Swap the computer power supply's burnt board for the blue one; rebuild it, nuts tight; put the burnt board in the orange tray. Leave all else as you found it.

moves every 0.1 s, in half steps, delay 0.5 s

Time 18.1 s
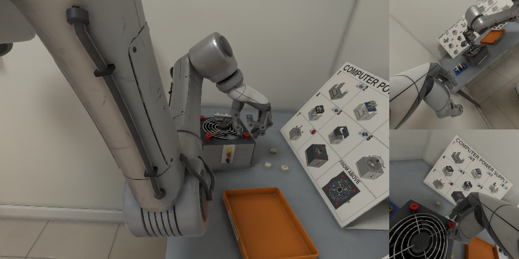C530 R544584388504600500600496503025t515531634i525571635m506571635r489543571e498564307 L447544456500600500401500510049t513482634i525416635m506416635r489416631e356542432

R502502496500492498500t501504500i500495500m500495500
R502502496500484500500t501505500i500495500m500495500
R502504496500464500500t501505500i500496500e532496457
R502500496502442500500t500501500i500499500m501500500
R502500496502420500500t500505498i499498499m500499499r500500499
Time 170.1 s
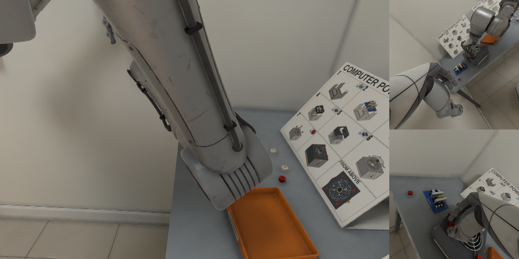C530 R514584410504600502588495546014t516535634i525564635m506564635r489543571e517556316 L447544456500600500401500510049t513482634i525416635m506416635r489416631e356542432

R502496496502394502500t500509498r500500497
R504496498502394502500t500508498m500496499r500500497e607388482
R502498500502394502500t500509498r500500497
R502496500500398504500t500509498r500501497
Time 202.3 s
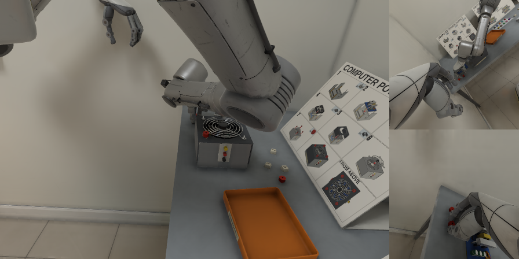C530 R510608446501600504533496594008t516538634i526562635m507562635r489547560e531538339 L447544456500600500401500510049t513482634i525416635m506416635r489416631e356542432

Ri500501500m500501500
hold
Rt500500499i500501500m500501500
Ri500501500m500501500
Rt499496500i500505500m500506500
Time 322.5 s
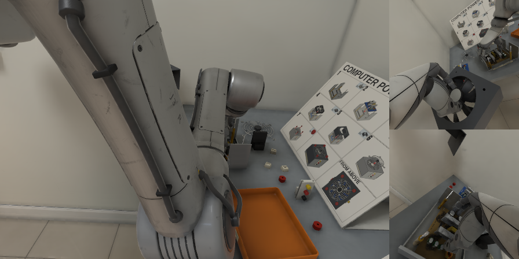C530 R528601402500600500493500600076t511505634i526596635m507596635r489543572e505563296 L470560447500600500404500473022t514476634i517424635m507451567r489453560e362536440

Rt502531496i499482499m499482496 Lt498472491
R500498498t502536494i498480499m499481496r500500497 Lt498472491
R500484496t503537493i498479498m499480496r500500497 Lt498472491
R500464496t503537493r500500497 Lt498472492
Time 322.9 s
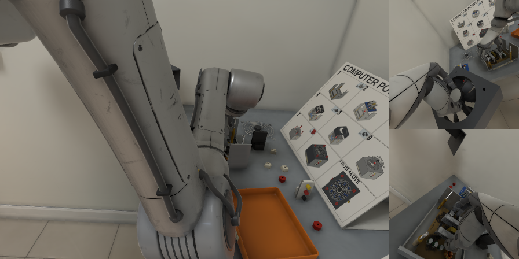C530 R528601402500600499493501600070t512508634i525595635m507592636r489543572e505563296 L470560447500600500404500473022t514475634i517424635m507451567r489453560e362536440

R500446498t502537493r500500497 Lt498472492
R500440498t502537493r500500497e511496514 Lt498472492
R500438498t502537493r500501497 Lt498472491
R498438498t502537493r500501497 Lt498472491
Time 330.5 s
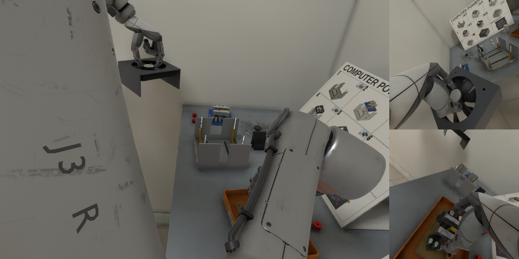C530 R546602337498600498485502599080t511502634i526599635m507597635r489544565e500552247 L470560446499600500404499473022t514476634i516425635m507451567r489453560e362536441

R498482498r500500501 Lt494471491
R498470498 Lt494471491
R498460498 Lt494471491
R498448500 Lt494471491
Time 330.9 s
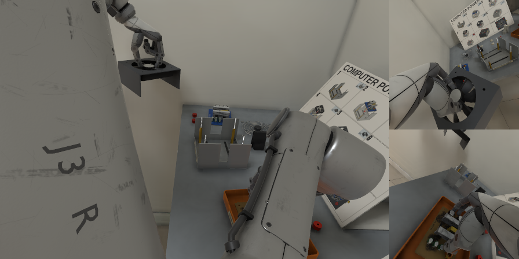C530 R546602337498600498485502599077t511504634i526597635m507597635r489543570e500552247 L470560446499600500404500473022t514476634i516425635m507451567r489453560e362536441

R498428504500502500500e522492501 Lt494471491
R497414518500504500500e527496513 Lt494471491
R494430552500506500500 Lt494471491
R492458588500506500500 Lt494471491
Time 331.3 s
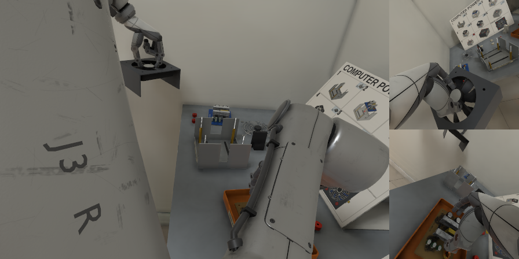C530 R546598337498600498485502599075t511506634i526596635m507597635r489543571e500551246 L470560446499600500404499473022t514476634i516425635m507451567r489453560e362536441

R490482608500506500500 Lt494471491
R487492612500506500500 Lt494471491
R487496612502506500500e518530605 Lt494471491
R488496610502504498500e514526605 Lt493471491
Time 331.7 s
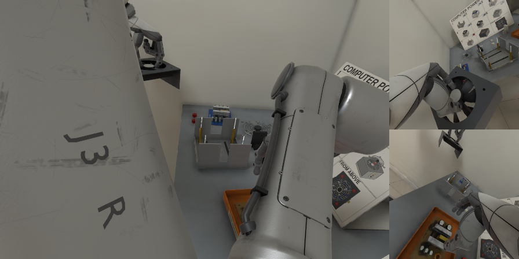C530 R546583340498600498487502599075t511506634i526596635m507597635r489543571e504550246 L470560446499600500404500473022t514476634i516425635m507451567r489453560e362536441

R486498610502504498500e512520605 Lt493471491
R487498612502504498500e510512604 Lt493471491
R487498612502506498500 Lt493471491
R487498612502506498500 Lt493471491
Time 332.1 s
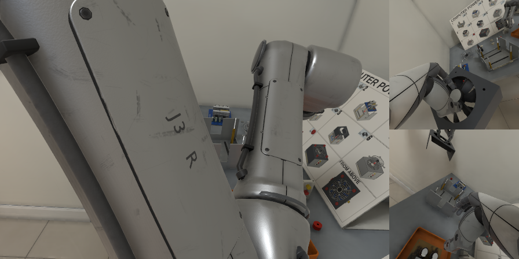C530 R544580362498600498491502600075t511506634i526596635m507597635r489543571e512555263 L470560447499600500404499473022t514476634i516425635m507451567r489453560e362536441

R488498610502506498500 Lt493471491
R488498610 Lt493471491
R488498610504504498500 Lt493471491
R490498610504506498500 Lt493471491
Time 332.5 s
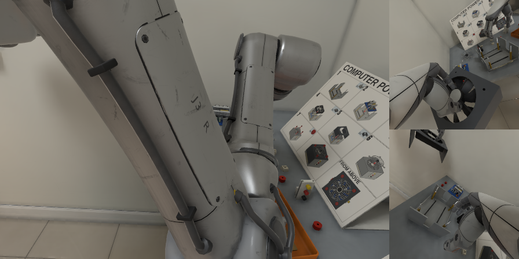C530 R542580386498600498494502600075t511506634i526596635m507597635r489543571e514559285 L470560447499600500404500473022t514476634i516425635m507451567r489453560e362536441

R490498610502506498500 Lt493471491
R490498610502506498500e516464589 Lt493471491
R487498612e533452581 Lt492471491
R490498610504504498500e535446581 Lt492471491
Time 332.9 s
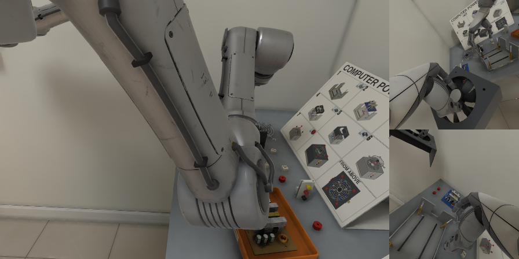C530 R540580409498600498498502600075t511506634i526596635m507597635r489543571e516558306 L470560447499600500404499473022t514476634i516425635m507451567r489453560e362536440

R490500608504506498500e533438581 Lt492471491
R490504600504506498500e531434577 Lt492471491
R493520580504506498500e523440565 Lt492471491
R496534556e504462550 Lt492471491
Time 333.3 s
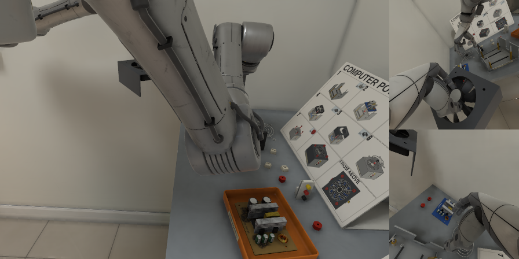C530 R538580433499600498502502600075t511506634i526596635m507597635r489543571e517553326 L470560447500600500404500473022t514476634i516425635m507451567r489453560e362536440

R499536528504504500500 Lt492471491
R500530508 Lt492471491
R502520498 Lt492471491
Lt492471491
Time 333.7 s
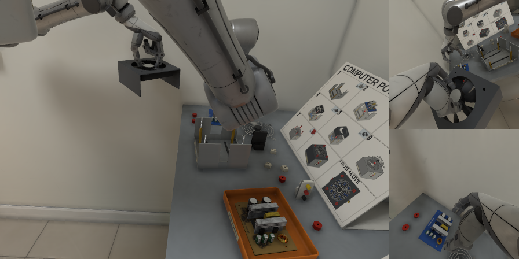C530 R535581456500600499506502600075t511506634i526596635m507597635r489543571e524540343 L470560447500600500404500473022t514476634i516425635m507451567r489453560e362536440

Lt492471490
Lt491471490
Lt491471490
Lt491471491
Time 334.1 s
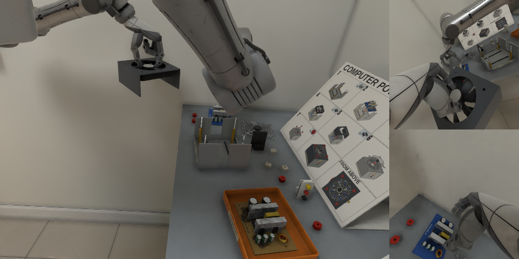C530 R535588462500600499508501600075t511506634i526596635m507597635r489543571e523535350 L470560447500600500404500473022t514476634i516425635m507451567r489453560e362536440

Lt491471491
Lt491471491
Lt491471491
Lt491471491
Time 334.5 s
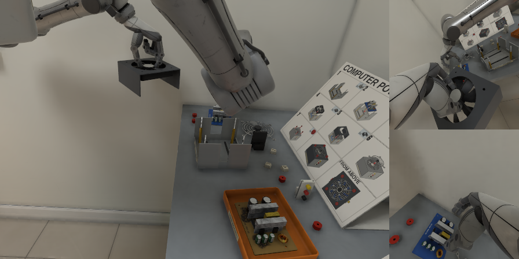C530 R535588462500600500508500600075t511506634i526596635m507597635r489543571e523536349 L470560447500600500404500473022t514476634i516425635m507451567r489453560e362536440

Lt491471491
Lt491471491
R500498496 Lt491471491
R500498494 Lt491471491
Lt490471491
Lt490471491
Lt490471491
Lt490471491
Lt490471491
Lt490471491
Lt490471491
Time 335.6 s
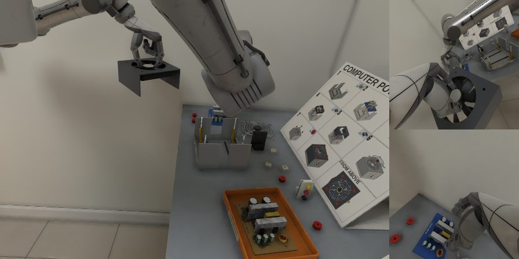C530 R535588461500600500508500600075t511506634i526596635m507597635r489543571e523536349 L470560447500600500404500473022t514476634i516425635m507451567r489453560e362536440

Lt491471491
Lt491471491
Lt491471491
Lt491471491
R500508498 Lt491471491
R502526500 Lt491471491
R502538500 Lt491471491
R502538500 Lt491471491
R502536498 Lt491471491
R500532498 Lt491471491
R500528496 Lt491471491
R500524496 Lt491471491
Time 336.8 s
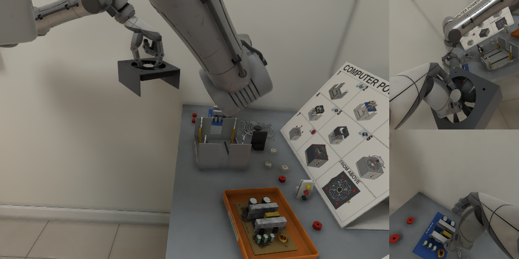C530 R536593462500600500508500600075t511506634i526596635m507597635r489543571e522536350 L470560447500600500404500473022t514476634i516425635m507451567r489453560e362536440

R500518496 Lt491471491
Lt491471491
Lt491471491
Lt491471491
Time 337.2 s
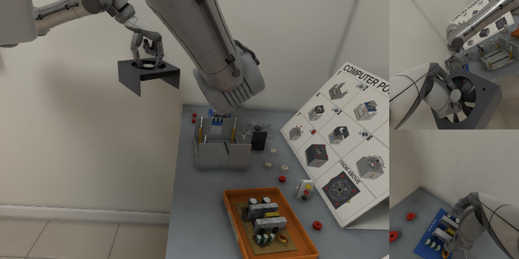C530 R536600462500600500508500600075t511506634i526596635m507597635r489543571e520537352 L470560447500600500404500473022t514476634i516425635m507451567r489453560e362536440

Lt491471491
Rt501503500i500496500m500496500 Lt491471491
Rt501506500i500493500m500493500 Lt491471491
Rt502510500i500490500m500490500 Lt491471491
Rt500501500i500499500m499500500 Lt491471491
Rt501515499i499494500m499495499r500500498 Lt491471491
Rt502529497i499488500m499489498r500500497 Lt491471491
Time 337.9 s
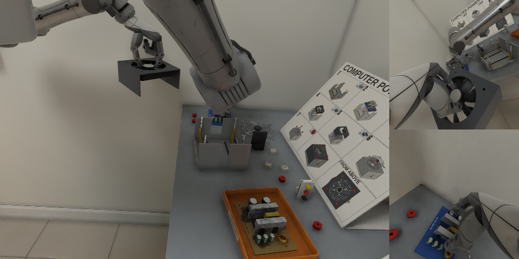C530 R536603462500600500508500600075t511506634i526596635m507597635r489543571e518537352 L470560447500600500404500473022t514476634i516425635m507451567r489453560e362536440

Rt503539494i498482499m500483497r500500497 Lt491471491
Rt502537494r500500497 Lt491471491
R500490498t503538493i499479498m499481496r500500497 Lt491471491
R500476498t502537493r500500497 Lt491471491
R500462498t502537493r500500497 Lt491471491
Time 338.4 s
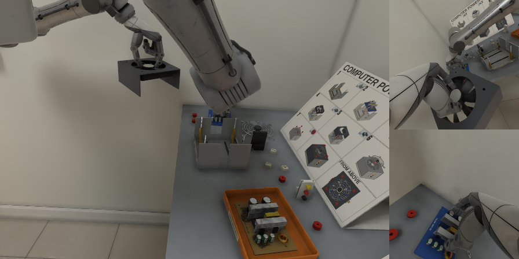C530 R536603462500600500508500600070t512507634i526593635m507592635r489543571e518537352 L470560447500600500404500473022t514476634i516425635m507451567r489453560e362536440

R498454496t502537493r500501497 Lt491471491
R498440496500498500500t502537492r500501497 Lt491471491
R500422496500496500500t502537492r500501497 Lt491471491
R499408486500494500500t502537492 Lt491471491
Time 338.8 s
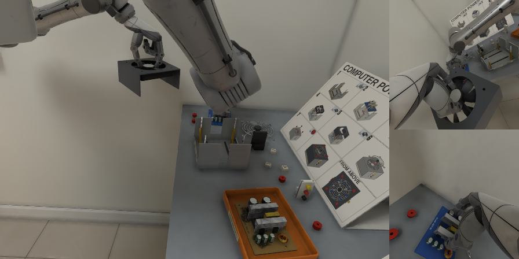C530 R536603462500600500508500600066t512510634i525592636m508592635r489544567e518537352 L470560447500600500404500473022t514476634i516425635m507451567r489453560e362536440

R497406468500494500500t502537493r500501498 Lt491471491
R492428440500494502500t502537493 Lt491471491
R490460412500494502500t502537493i500481498r500502499e537520427 Lt491471491
R488486393498494502500t502537493 Lt491471491
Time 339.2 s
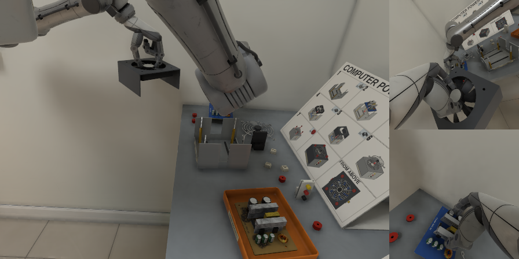C530 R536594462500600500508500600066t512510634i525592636m508592635r489544563e521537350 L470560447500600500404500473022t514476634i516425635m507451567r489453560e362536440

R486496389498494502500t502537493 Lt491471491
R486500389498494502500t502537493 Lt491471491
R486500391498494502500t502537493 Lt491471491
R486500391498492502500t502537493 Lt491471491
